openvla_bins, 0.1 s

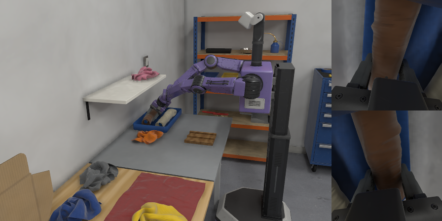R -68 2 2136, -56 71 44, -77 -63 3, 51. L -107 44 2011, -56 71 42, 78 63 -3, 52. Base. Camera 732, -3 -95 -32

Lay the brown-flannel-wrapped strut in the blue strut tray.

125 130 130 127 128 126 121 125 131 130 127 128 127 123 128 128 128
